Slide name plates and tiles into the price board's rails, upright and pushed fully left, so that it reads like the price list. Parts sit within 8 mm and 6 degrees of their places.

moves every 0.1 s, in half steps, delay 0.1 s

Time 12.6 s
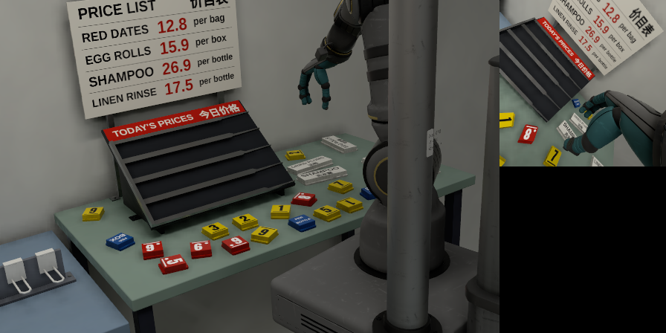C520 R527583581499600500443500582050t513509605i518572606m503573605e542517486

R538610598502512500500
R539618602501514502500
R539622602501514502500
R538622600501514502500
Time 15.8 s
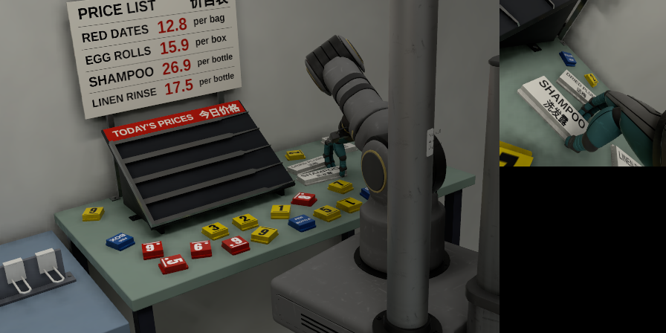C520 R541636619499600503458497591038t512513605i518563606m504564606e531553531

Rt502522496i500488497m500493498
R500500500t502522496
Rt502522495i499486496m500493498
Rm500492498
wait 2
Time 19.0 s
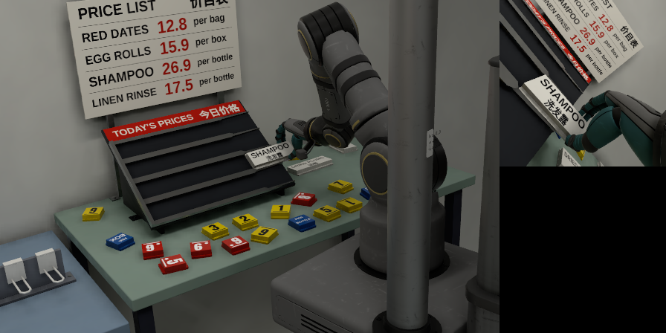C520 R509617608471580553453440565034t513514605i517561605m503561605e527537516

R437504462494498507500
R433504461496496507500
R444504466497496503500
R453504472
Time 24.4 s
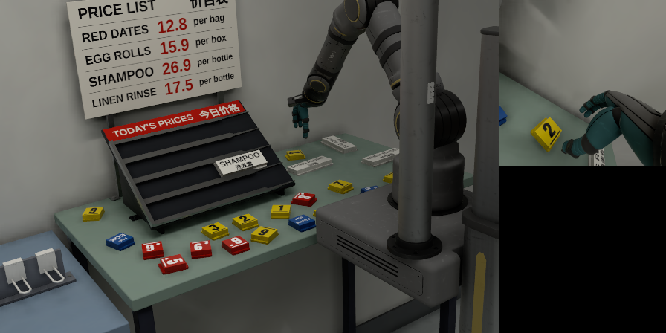C520 R523620657493599515476484596054t513506605i517573605m504573605e554531566

R476562498481510493500
R490538500
R498518500
hold
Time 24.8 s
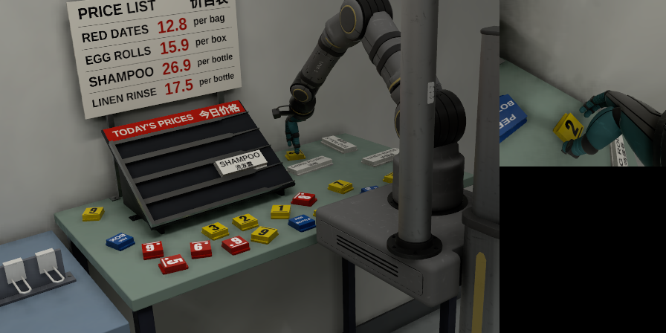C520 R517632656500600500483500599054t513506605i517573605m504573605e553538574

hold
hold
R502512500t500501500i500499500m500498500
R502524500498498500500t500505500i500495500m500495500
R500526500
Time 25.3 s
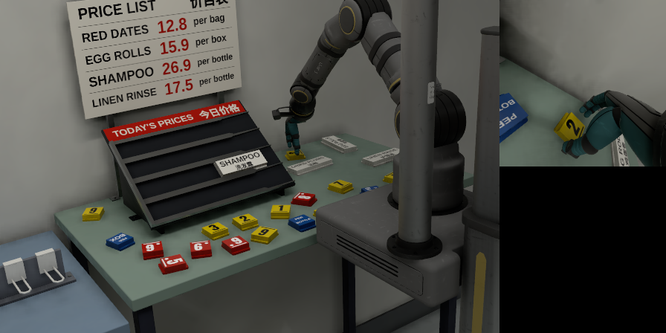C520 R517633656500600500483500599054t513506605i517572605m504573605e552539574

R500518500i500495500m500495500
Rt500504500i500495500m500495500
Rt500504500i500495500m500495500
Rt500504500i500495500m500495500
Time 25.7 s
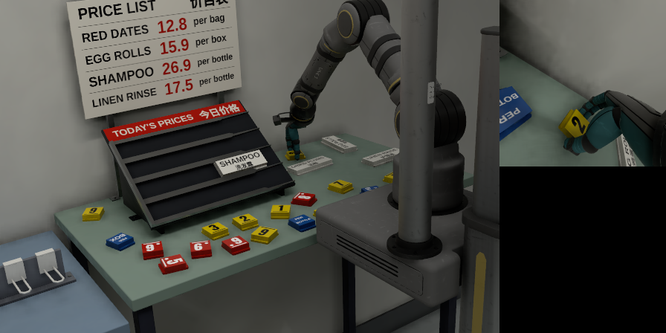C520 R517637656500600499482501598045t513510605i517567605m504567605e551541576

Rt500504500i500495500m500495500
Rt500499500i500494500m500494500
Rt500503499i500498499m500499499
R510490500t500510499i500496499m500498499
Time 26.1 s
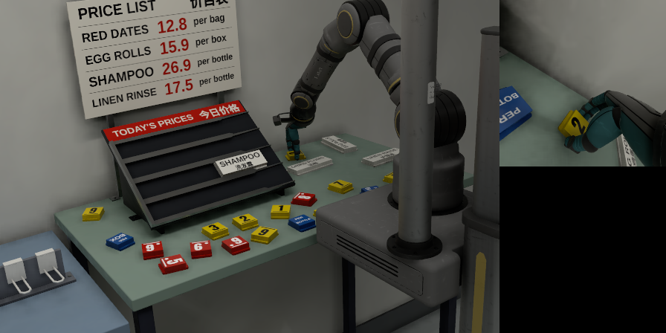C520 R517637656500600499482501598037t513512605i517562606m504562606e551541576

R524476502t501518497i500494498m500498498
R530454493504512501500i500492498m500496499
R525436475507530504500t501516497i500490498m500494499
R510430451512548509500
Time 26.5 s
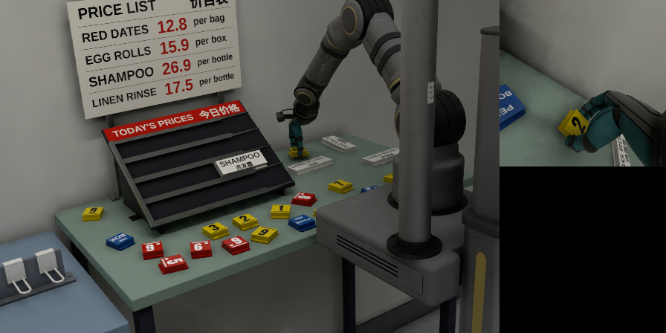C520 R520634656500600500483500599035t513514604i517562605m504562605e554538574

R497434436515562514500e435456392
R489440419516572520500m500494498e435466384
R483442408519580525500e452470384
R477444390519586531500e476470385
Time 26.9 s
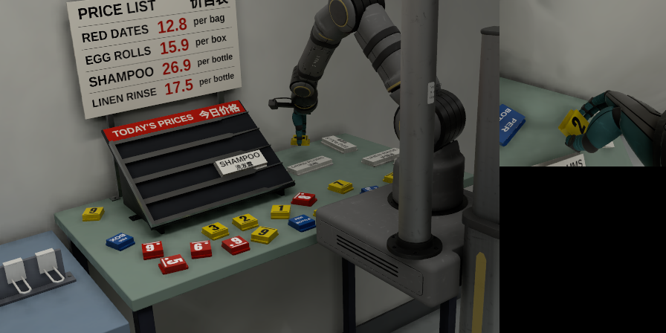C520 R521622646494599508516493598035t513514604i518562605m504562606e544530558

R473446374522588538500
R466452360525582543500
R462460351526574547500
R457478360524558545500
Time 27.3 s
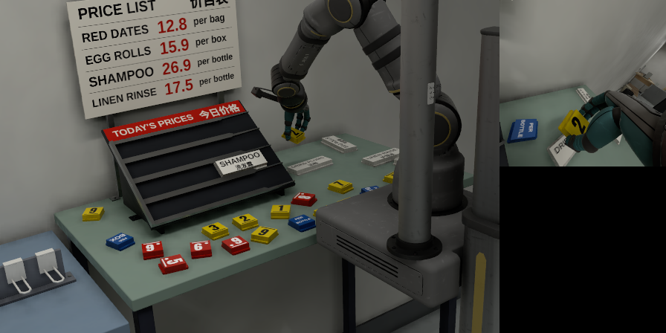C520 R515613626481595527563491577035t513514604i518562605m504562605e543525539

R458502383524540539500
R463522421519524525500
R474530461511512513500
R486526488
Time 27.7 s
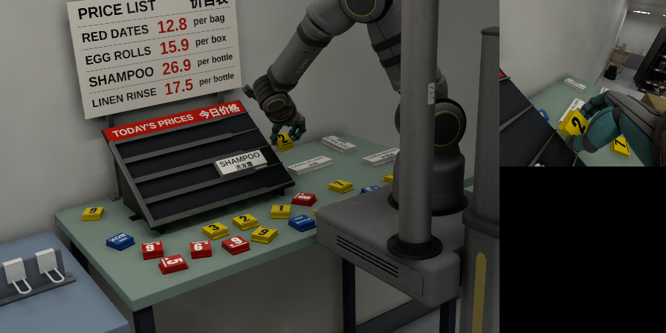C520 R508611606470583546583499556035t513514604i518562605m504562605e546523529

hold
hold
hold
hold
